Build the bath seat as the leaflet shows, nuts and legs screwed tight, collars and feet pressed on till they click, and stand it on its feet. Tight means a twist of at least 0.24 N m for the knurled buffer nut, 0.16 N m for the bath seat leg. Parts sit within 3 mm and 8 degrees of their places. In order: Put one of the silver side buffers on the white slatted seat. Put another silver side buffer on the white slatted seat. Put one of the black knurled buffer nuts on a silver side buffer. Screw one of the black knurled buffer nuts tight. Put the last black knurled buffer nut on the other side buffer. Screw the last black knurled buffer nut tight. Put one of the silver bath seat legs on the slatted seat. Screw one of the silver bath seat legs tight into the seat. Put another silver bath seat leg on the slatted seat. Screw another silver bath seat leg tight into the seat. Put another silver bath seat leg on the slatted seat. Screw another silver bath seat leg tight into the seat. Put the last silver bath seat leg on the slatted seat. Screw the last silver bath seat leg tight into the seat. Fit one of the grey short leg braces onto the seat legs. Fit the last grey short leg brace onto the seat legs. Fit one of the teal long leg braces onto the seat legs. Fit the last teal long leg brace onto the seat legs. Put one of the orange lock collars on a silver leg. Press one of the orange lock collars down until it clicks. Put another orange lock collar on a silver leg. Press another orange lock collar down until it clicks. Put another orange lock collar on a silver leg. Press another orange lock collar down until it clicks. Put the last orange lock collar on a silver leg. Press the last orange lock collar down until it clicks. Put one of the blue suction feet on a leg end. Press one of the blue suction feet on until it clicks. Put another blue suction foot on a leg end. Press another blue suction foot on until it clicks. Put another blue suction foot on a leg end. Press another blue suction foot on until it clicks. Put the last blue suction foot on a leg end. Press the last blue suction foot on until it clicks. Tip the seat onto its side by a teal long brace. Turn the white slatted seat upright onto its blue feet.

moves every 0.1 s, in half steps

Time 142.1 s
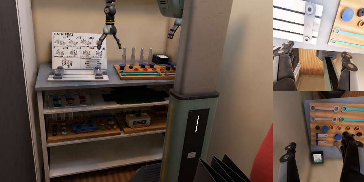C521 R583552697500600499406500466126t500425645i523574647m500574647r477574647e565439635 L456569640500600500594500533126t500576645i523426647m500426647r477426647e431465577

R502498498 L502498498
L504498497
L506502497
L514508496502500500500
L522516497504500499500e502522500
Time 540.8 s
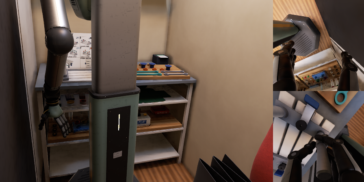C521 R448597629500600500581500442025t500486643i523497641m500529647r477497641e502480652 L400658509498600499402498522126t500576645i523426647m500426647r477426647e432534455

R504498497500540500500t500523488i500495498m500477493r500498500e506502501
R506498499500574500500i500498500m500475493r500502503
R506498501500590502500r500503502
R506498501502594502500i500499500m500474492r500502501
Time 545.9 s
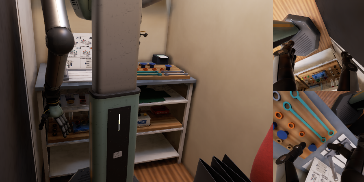C521 R501576658499600497459497409055t500456642i523603629m500529631r477598633e562471634 L400658508498600499402498522126t500576645i523426647m500426647r477426647e432534455

R625522537498472500500t500510487m500494499
R623522536498470500500t500510490m500495500
R623522536498470500500t500509493m500496500
R623522536498472498500t500508497m500497500
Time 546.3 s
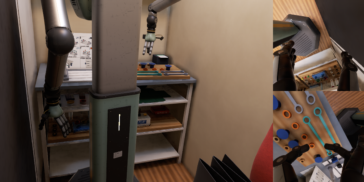C521 R529581667499600495480495402035t500468629i523603629m500522631r477598633e573474623 L400658508498600499402498522126t500576645i523426647m500426647r477426647e432534455

R621520536498472498500t500507500
R623522536496470499500t500506501
R621522536496472499500t500503500m500498499r500504496
R623528536498472498500t500505498i500497503m500492496r500502498
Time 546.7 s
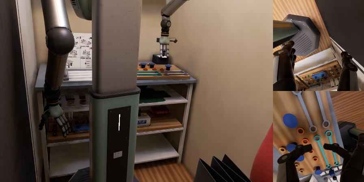C521 R556587676500600491501491400027t500475629i523603629m500520630r477598633e573475622 L400658508498600499402498522126t500576645i523426647m500426647r477426647e432534455

R621534536498472500500t500502500i500500501m500500501r500504496
R606544532498474498500t500501500m500499500
R589556529500478498500t500501501i500501499m500504502e450550542
R562560521502484498500e453562534
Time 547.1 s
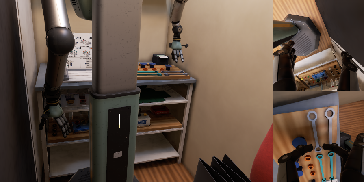C521 R580597684502599490520489403023t500477629i523601630m500518630r477597634e565482631 L400658508498600499402498522126t500576645i523426647m500426647r477426647e432534455

R534554509502492498500i500502498
R510536502
hold
R499500496
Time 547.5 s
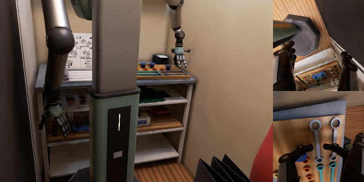C521 R584606685503599490524490403024t500478629i523601631m500519630r477597634e559490634 L400658509498600499402498522126t500576645i523426647m500426647r477426647e432534455

R499496496500500500500
hold
hold
R495518497 Le497494507
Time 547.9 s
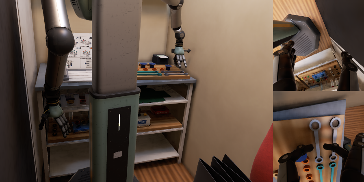C521 R585606685503599490524489403024t500478629i523601631m500519630r477597634e559490634 L400658509498600499402498522126t500576645i523426647m500426647r477426647e432534455

R493536497500498500500
R496544499
R498544498
R498536498
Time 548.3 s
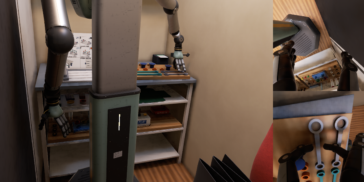C521 R584615685503599489524489404024t500478629i523601631m500519630r477597634e551499635 L400658509498600499402498522126t500576645i523426647m500426647r477426647e431534455

R498526498
R500512498
hold
hold
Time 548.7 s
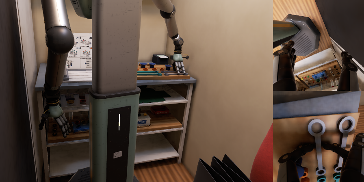C521 R584619685503599489524489404024t500478629i523601631m500519630r477597634e548504635 L400658509498600499402498522126t500576645i523426647m500426647r477426647e431534455

hold
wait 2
R497496496
hold
hold
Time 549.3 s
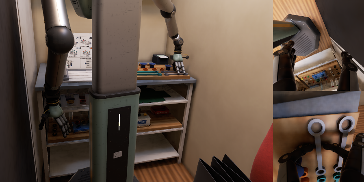C521 R584619685503599489524489404024t500478629i523601631m500519630r477597634e549504635 L400658509498600499402498522126t500576645i523426647m500426647r477426647e431534455

R498496498
hold
Rt500502500i500502498m500499500
Rt500505500m500495500
Rt500505500
Rt500505500m500495500
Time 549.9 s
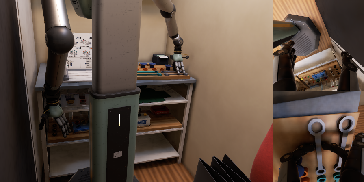C521 R584619685503599489524489404016t500482629i523600632m500516630r477597634e549504635 L400658509498600499402498522126t500576645i523426647m500426647r477426647e431534455

Rm500495500
Rt500503500m500495500
Rt500503500m500495500
Rt500501500m500501500
Rt500505497i500501499m500491495r500504497
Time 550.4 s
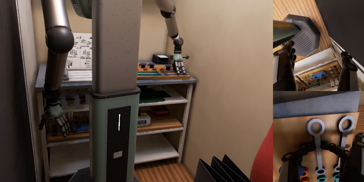C521 R584619685503599490524489404011t500484630i523600632m500513631r477598634e549504635 L400658508498600499402498522126t500576645i523426647m500426647r477426647e431534455

Rt500511493i500498501m500482488r500501499
R499496496t500515489i500495504m500475482r500497502
R499484496i500494505r500493505
R499472496t500516489i500495503m500476483
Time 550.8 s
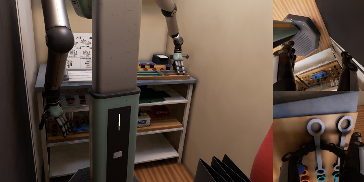C521 R584617685503599490524489404008t500485629i523593637m500511630r477595636e550502635 L400658509498600499402498522126t500576645i523426647m500426647r477426647e431534455

R499468496i500497502r500493505
R497470496i500497502r500493504
R497482496i500494503r500493504
Ri500495503r500493504
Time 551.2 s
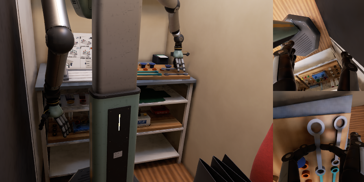C521 R583612685503599490524489404008t500485629i523587641m500511630r477587640e554496635 L400658508498600499402498522126t500576645i523426647m500426647r477426647e431534455

Rr500493504
Ri500495503r500493504
R500492498
R497472496504500501500
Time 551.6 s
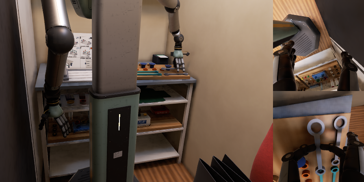C521 R583612685503599490525489404008t500485629i523582644m500511630r477580644e554496635 L400658509498600499402498522126t500576645i523426647m500426647r477426647e431534455

R489448492507498503500
R467424485509494503500
R442410481511486504500
R413418475509480505500
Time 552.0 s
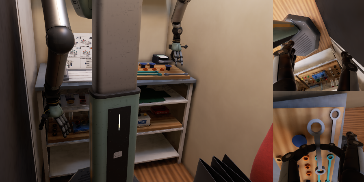C521 R575595683501600498531498405008t500485629i523581644m500511630r477579645e570480625 L400658508498600499402498522126t500576645i523426647m500426647r477426647e431534455

R386434471505474503500
R370454471500472502500
R370470469498472500500
R366476470498470500500
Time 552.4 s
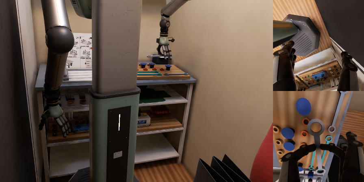C521 R547586676501600499551499414008t500485629i523581644m500511630r477579645e575475620 L400658508498600499402498522126t500576645i523426647m500426647r477426647e431534455

R366480468498470500500
R367482466498470500500
R365480466498470500500
R366480468498470500500
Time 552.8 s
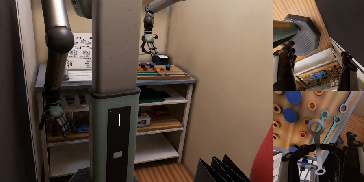C521 R518582669501600499569498428008t500485629i523581644m500511630r477579645e569476627 L400658508498600499402498522126t500576645i523426647m500426647r477426647e431534455

R368480470498470500500e438502556
R368480468498470498500e426498560
R366478468500470498500e414496562
R367480466500470500500
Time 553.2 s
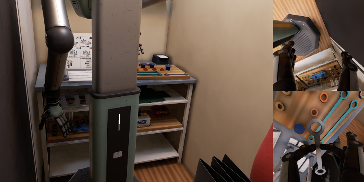C521 R489578662503600499584497446008t500485629i523581644m500511630r477579645e553476640 L400658509498600499402498522126t500576645i523426647m500426647r477426647e431534455

R365478466498470500500e395492555
R367478466498470500500e379474553
R365478466500470500500e370462546
R370478467500472498500e367468531
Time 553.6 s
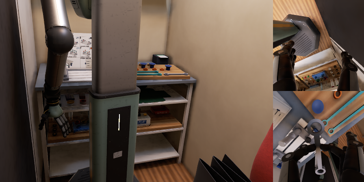C521 R460573654504600499594496466008t500485629i523581644m500511630r477579645e527472651 L400658509498600499402498522126t500576645i523426647m500426647r477426647e431534455

R368478468500470498500e363476519
R372480467500470500500e365474505
R367478466500470500500e364468495
R370478467500470500500e366480482
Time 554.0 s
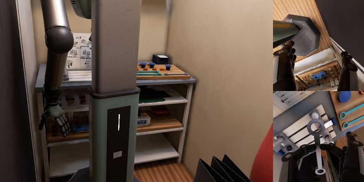C521 R432569647506600499599494489008t500485629i523581644m500511630r477579645e497465652 L400658508498600499402498522126t500576645i523426647m500426647r477426647e431534455

R367478466500470500500t500517487m500476484r500498500e372490473
R369480466500470500500e368480458
R370480467500470500500e368472443
R368486468500470500500
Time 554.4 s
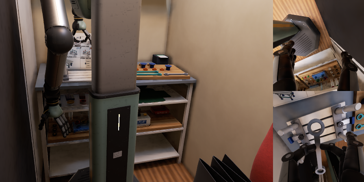C521 R403566640507600500599493512008t500485629i523581644m500511630r477577645e468461643 L400658508498600499402498522126t500576645i523426647m500426647r477426647e431534455

R373496467500472500500
R386516469502474500500
R403534476502476500500
R439542485502484502500
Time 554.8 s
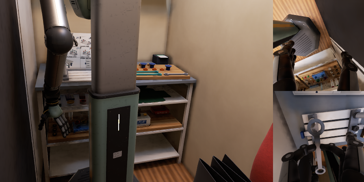C521 R379570634507600502595492530008t500485629i523581644m500511630r477577645e443467624 L400658508498600499402498522126t500576645i523426647m500426647r477426647e431534455

R477540493
R498526500500500502500
hold
hold
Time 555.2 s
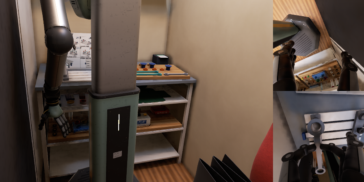C521 R377575634507600502595493531008t500485629i523581644m500511630r477577645e439472620 L400658508498600499402498522126t500576645i523426647m500426647r477426647e431534455

hold
hold
hold
R506498501
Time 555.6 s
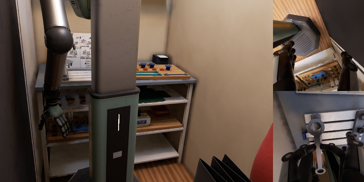C521 R377575633507600502595493531008t500485629i523581644m500511630r477577645e439472620 L400658508498600499402498522126t500576645i523426647m500426647r477426647e431534455

R508500501
R506500501
hold
hold
hold
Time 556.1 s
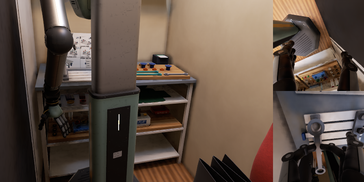C521 R377575634507600502595493531008t500485629i523581644m500511630r477577645e440472621 L400658508498600499402498522126t500576645i523426647m500426647r477426647e431534455

R506504497
R508510499498500498500
R506508499
hold
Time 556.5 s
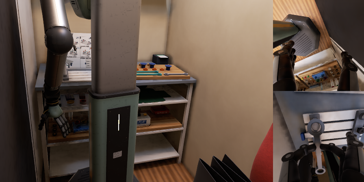C521 R378577634507600501595492531008t500485629i523581644m500511630r477577645e439473620 L400658508498600499402498522126t500576645i523426647m500426647r477426647e431534455

hold
hold
R504500499
R504502499500500502500
R504504499
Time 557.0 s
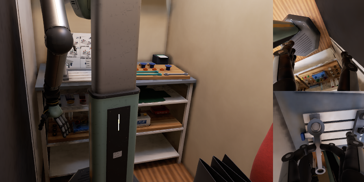C521 R378578634507600501595493531008t500485629i523581644m500511630r477577645e439473621 L400658508498600499402498522126t500576645i523426647m500426647r477426647e431534455

R502506500
R502508500
R502508498
R504508499
